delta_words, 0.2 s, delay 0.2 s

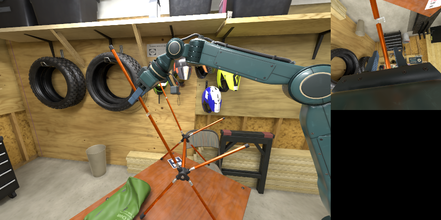R -110 77 465, -66 71 26, -24 13 -96, 42. Camera 643, 0 25 97, 100 0 0

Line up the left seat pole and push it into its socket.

R right 54 up 34 near 5 tipright 2
